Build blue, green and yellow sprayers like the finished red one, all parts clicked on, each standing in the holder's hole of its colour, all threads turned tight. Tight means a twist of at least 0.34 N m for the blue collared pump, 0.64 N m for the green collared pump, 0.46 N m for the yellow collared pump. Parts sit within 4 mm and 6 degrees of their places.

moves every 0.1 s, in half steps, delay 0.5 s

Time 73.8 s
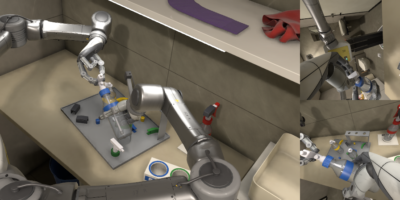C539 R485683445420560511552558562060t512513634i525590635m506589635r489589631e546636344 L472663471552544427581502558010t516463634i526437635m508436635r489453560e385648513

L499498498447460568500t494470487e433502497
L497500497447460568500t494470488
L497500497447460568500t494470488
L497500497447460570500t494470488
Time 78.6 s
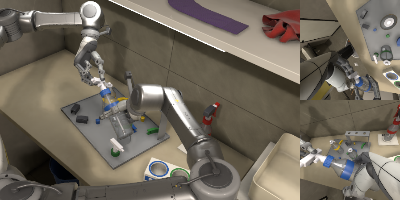C539 R485683445420560511552558562060t513514634i525593635m506587635r489589631e546636344 L472664471555544429572432514010t516463634i527438635m508437635r489453560e381642513

L500498498447462570500t496469487
L500498498447462570500t496469487
L500498498446462572500t496469487e482530500
L500498498446462572500t496469487
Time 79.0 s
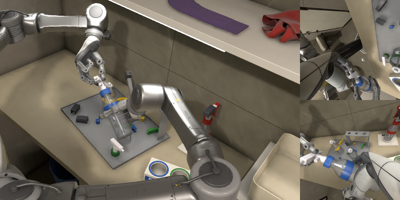C539 R485682446420560511552558562061t512512634i525591635m506589635r489590631e546635344 L472663471554544428583457536010t516463634i527438635m508437635r489453560e384643513

Rt500502500i500497500m500498500r500497500 L500498498447462570500t496469487
Rt501506500i500494500m500494500r500494500 L500498498447462568500t496469487
Rt501509500i500491500m500491500r500491500 L498500500451464562500t496469487
Rt502511500i500489500m500489500r500489500 L499500498462472547500t496469487i495517493
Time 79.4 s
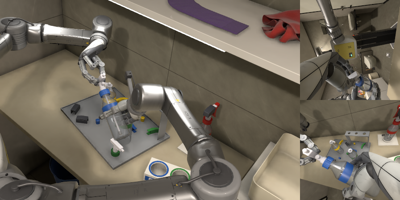C539 R485682446420560511552558562061t512512634i525589635m506589635r489589631e546635344 L472663471551544426575520563010t516463634i527438635m508437635r489453560e385651513

Rt501504500i500495500m500495500r500495500 L499498498477482530500t496469487e473498500
Rt499497500i500495500m500496500r500496500 L499498496489492514500t496470487
Ri500495500m500496500r500496500 Lt496470487i497518492
Lt496470488
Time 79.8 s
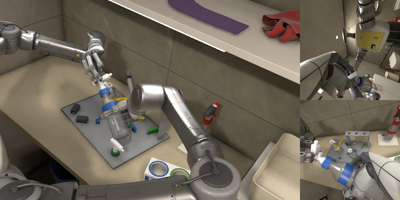C539 R485682446420560511552558562056t513514634i525587635m506587635r489587631e546636344 L473663471549541423532574560010t516463634i527438635m508437635r489453560e376655513

Ri500495500m500495500r500496500 Lt496471488
Ri500495500m500496500r500496500 Lt496470488
Ri500495500m500496500r500496500 Lt496470487
Ri500494500m500495500r500496500 Lt496470487
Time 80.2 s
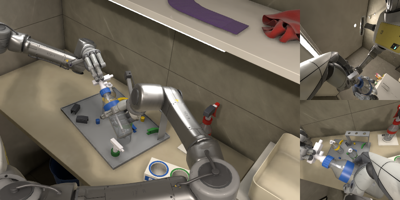C539 R485682446420560511552558562040t514521634i525578635m506578635r489578631e546636344 L473663471549539422503589546010t516463634i525436635m508436635r489453560e368655513

Ri500499500r500496500 Lt496470487
Ri500501500m500495500r500496500 Lt496470487
Rm500495500r500496500 Lt496470487
Rm500495500r500496500 Lt496470487
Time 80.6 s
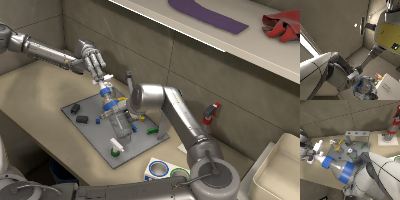C539 R485682446420560511552558562038t513517634i525571636m506572635r489573631e546636344 L473663471549539422504589546010t516463634i525437635m508436635r489453560e368655513

Rm500495500r500496500 Lt496470487
Rm500495500r500496500 Lt496470487
Rm500495500r500496500 Lt496471487
Rm500495500r500496500 Lt496471487
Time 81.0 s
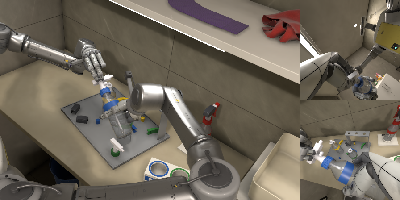C539 R485682446420560511552558562036t513516634i525570636m506567635r489568631e546636344 L473663471549539422504589546010t516463634i525437635m508436635r489453560e368655513

Rt501511499i499495499m500499499 Lt496471487
Rt504535492i498482494m500493496 Lt496471488
Rt507553479i496472488m499487492r500493497 Lt496471488
Rt508557472i496468484m499483490r500490495 Lt496471488
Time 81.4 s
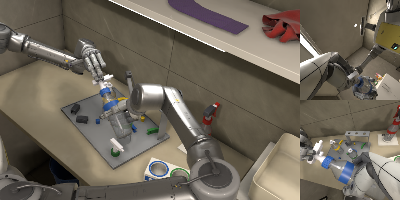C539 R485682446420560511552558562033t513517634i525570636m506560635r489563631e546636344 L473663471549539422504589546010t516463634i525437635m508436635r489453560e368655513

Rt506551475i498469485r500489495 L499498498503502495500t496470487
Rt505547477 L499496496512510482500t496470488
Rt504546478m500488493r500493497 L499496496524516467500t496470488
Rt504547478i498472487m500488494 L499496494536524453500t496470488
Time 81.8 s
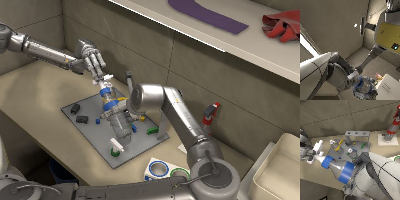C539 R485682446420560511552558562025t514522634i525568635m507558635r489560632e546636344 L473663471549539422504589546010t516463634i525437635m508437635r489453560e368655513

Rt504548477 L499498494541528446500t496470488
Rt504548477i497473488m497488494 L501500496536528451500t496471488
Rt504548477 L501498496530524460500t496471487
Rt504547477 L499498494529520464500t496470487
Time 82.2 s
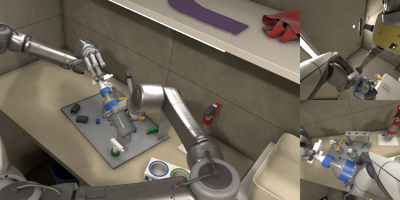C539 R485682446420560511552558563014t515529631i523565633m505554632r489558630e546636343 L473663471550539422510586549010t516463634i525437635m507437635r489453560e369656513

Rt504547477 L499498494529518466500t496470487e529484499
Rt503547478m502490495 L499498496526518467500t496470487
Rt503547478 L499498496524518469500t496470487
Rt503547478 L499500496521516472500t495470487
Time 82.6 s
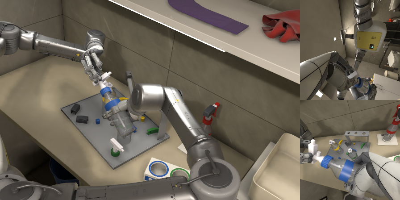C539 R485682446420560511552559562014t515529631i524564633m508555632r489558629e546636344 L473663471550541424547562564010t516463634i525436635m507437635r489453560e378655513

Rt502547477 L499498496517512479500t495470487
R499496498t502547477 Lt495470487
Rt502547478 L499498496503502497500t495470487
Rt502546478r500493497 Lt495470487
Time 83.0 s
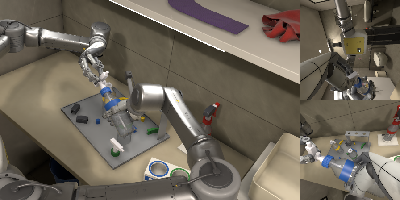C539 R485682445420559511552558562014t515529631i523565633m504553632r488557629e546636343 L473663471551542425568534565010t516463634i525437635m507437635r489453560e383652513

Rt501546478 Lt495470487
Rt501547478 Lt495470487
Rt501547478 Lt495470487
Rt501547478 L499500496508506492500t495470487
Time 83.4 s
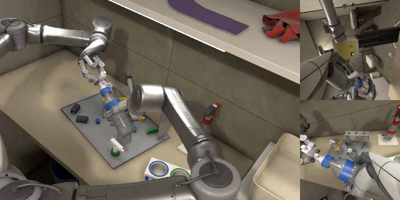C539 R485682446420559511552558562014t515529631i524565633m505554632r489558629e546636344 L472663471551543426577516562010t516463634i525436635m507437635r489453560e385651513

Rt500547478 L499500496515510481500t495470487
Rt500547478 L499498496520514474500t495470487
Rt500547478 L499498496523516470500t495470487
Rt500547478 L499498496526518469500t495470487e510478500
Rt499547478 L499500496526518469500t495470487
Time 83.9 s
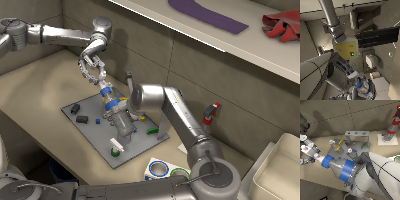C539 R485682446420560511552558562014t515529631i523565633m505554632r488557629e546636344 L472663471551543426577515562010t516463634i525436635m507437635r489453560e385651513

Rt499547478 L499500496523516472500t495470487
Rt499547478 L499498496518512475500t495471488
Rt498547478m500490495 L499500496512508484500t495471488
Rt498546478 Lt495471488i498520492
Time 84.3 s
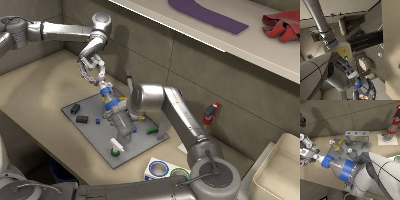C539 R485682445420560511552558562014t515529631i523565633m505554632r488557629e546636344 L472664471552543427584490554010t516463634i525436635m507437635r489453560e386649513

Rt498546478 Lt495471488m499512494
Rt498546478 Lt495471488
Rt497546478 Lt495471488i496519492
Rt497546478 L499500496509506490500t495471488
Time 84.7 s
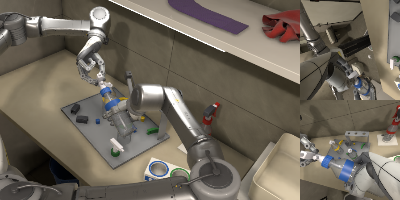C539 R485682445421560511553558562014t515529631i523565633m506553632r488557629e546636343 L472663471553544428584467542010t516463634i525435635m507438634r489453560e385645513

Rt497546478 L499500496515510479500t495471488
Rt497546478 L499500496518512475500t495471487i497520491
Rt496546478 L499500496518512477500t495471487
Rt496546478m499491495 L499498496514510485500t495471487i498521491
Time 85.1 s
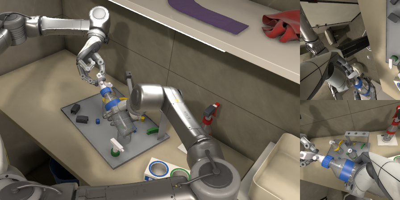C539 R485682446421560511553558562013t515530631i523565633m507553632r488557628e546636344 L472664471553544428584466542010t516463634i526436635m507438634r489453560e385645513

Rt496546479 Lt495471488
Rt496546479m499491496 Lt494471488m499511495
Rt496546478 Lt494470488
Rt498540483i498476490m499494497r500496498 L499500496t494472489i498519492m499510495
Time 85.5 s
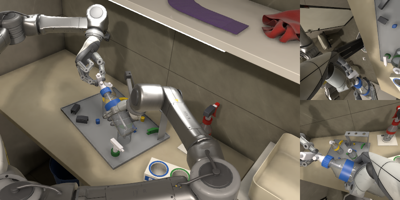C539 R485682445421560511553558562013t515530631i523565633m507553632r488557628e546636343 L472664471554543428581452533010t516463634i524435636m507439634r489453560e383644513

Rt497517495i500490497m499497498r500498499 Lt493475490i498518493m500508496
Rt500499500i501500500m500500499r500501500 Lt494476491i498517493
Ri501500500 Lt494478492i497516494m500507497
Ri499500500m501502501r500501500 Lt494479493m500507497
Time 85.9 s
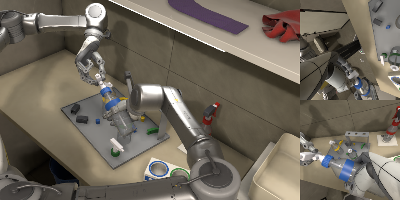C539 R485682446421560511553557563012t516530631i523564633m507552632r488556628e546635343 L472664471554543428580447529010t516463634i525435635m506439634r489453560e383643513

Rt500501500i499501500m500502501r500501500 Lt494480493i497514495
Rt500499500i499502500m500503501r500503500 Lt494480494m499507497
Rt499495501i500508501m500509501r500510501 Lt494480493
Rt498490502i501515502m501518503r500519502 Lt495480493i498513495
Rt497485502i501521501m501523503r500525502 Lt495480493
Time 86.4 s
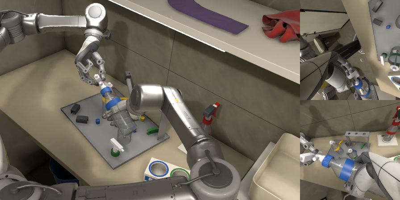C539 R485682445421560511553558563015t515527631i524565633m507552631r488557628e546636343 L472664471554543428580447528010t516463634i526436635m507438635r489453560e383643513

Rt498487502i501523500m500528502r500519502 Lt495480493i498512495
Rt498489501i501522499m499521501r500515501 Lt495480493
Rt498491500i501511500m499516500r500511501 Lt495480493
Ri500500501r500508500 Lt495480493
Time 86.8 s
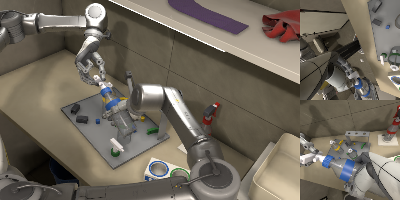C539 R485682446420560511552558563021t515525631i523569634m507556632r488561628e546636344 L472664471554543428580447528011t516464634i525437635m507437635r489453560e383643513

Rt500498500i500494501 Lt495480493
Rt500501500 Lt495480493i498511496
Rt500503500 Lt495480493
R513486495 Lt495480493
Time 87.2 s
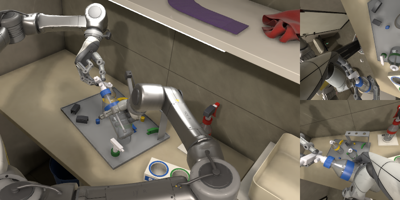C539 R485682446420560511552558562066t512509634i525596635m507587635r488587631e546636344 L472664471554544428580447528011t516464634i526437635m507437635r489453560e383643513

R532472493t500502500 Lt495480493
R554458490 Lt495480493
R567450487 Lt495480493
R572444484 Lt495480493
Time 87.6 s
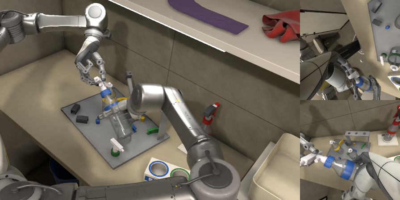C539 R485682446420560511552558562075t511504634i525595635m507595635r488595631e546636344 L472664471554544428580447528011t516464634i526437635m507437635r489453560e383643513

R573444478 L499500496t495480493
R572446463503500503500 L497512485504500493500t495480493
R575452443e501490434 L497530469508502483500t495480493
R571462424505502505500 L502550445515508471500t495480493
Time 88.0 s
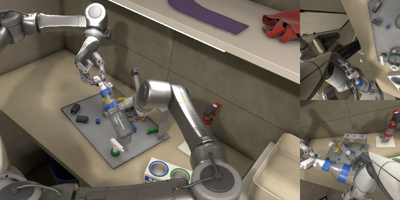C539 R491677445420560511552558562072t511507634i525595635m507595635r488595631e547635340 L472664471554544428580447528011t516464634i526437635m507437635r489453560e383643513

R563476412505502505500 L513564427523512462500t495480493
R554492402 L525564418531518456500t495480493
R544502397504500501500 L540554417539522454500t495480493
R531512394 L551538420547526456500t495480493
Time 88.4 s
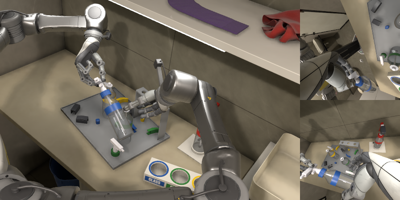C539 R507666440420559511552558563072t511507634i525595635m507595635r488595631e547633332 L472665470555544429579445527011t516464634i526437635m507437635r489453560e382644513

R519518391502500499500e468494400 L561524424550528460500t495480493
R507524391499500496500 L565508433555530466500t495480493
R498528393497500493500 L567498440560530471500t495480493
R489532399496498493500 L569488448561530477500t495480493
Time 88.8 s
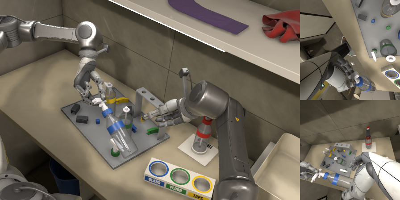C539 R521660422419556514551558564072t511507634i525595635m507595635r488595631e546632312 L475677456560540430564424511011t516464634i526437635m507437635r489453560e381649514

R481534405496496493500 L572482455564530482500t495480493
R482532428495496495500 L572474465564530488500t495480493
R486524454495496497500 L570470471565530495500t495479493
R493514478 L572466482566532501500t495479493
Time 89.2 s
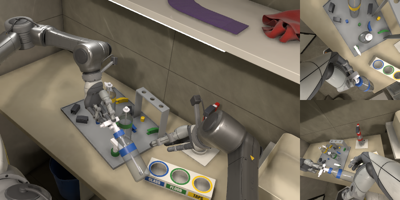C539 R526664400420558516552555565072t511507634i525595635m507595635r488595631e538631289 L488684441558547434537412470011t516464634i526437635m507437635r489453560e397646511

L572464490565532505500t495479493
L573464496563534511500t495479493
L571466502559534518500t495479493
L570474508556536525500t495479493
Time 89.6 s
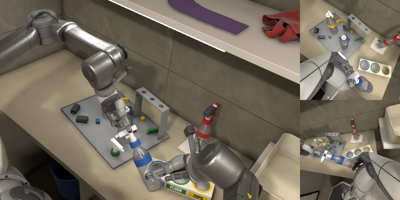C539 R523672380422562513554554564072t511507634i525595635m507595635r488595631e527626272 L503682432552567446513432428011t516464634i526437635m507437635r489453560e422632501

L567486513548536532500t495479493
R496498501 L554498517536528531500t495479493
L536508514523520526500t495479493
L516508510510512517500t495479492
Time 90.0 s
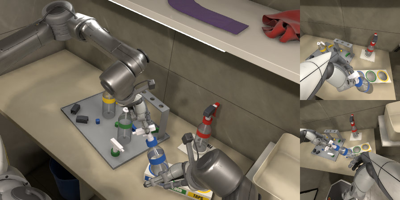C539 R523674377423562511554555564072t511507634i525595635m507595635r488595631e526626271 L518677430538588471494471405011t516464634i526437635m507437635r489453560e441617483

Lt495479492
Lt495479492
L496496501t495479493
Lt495480493
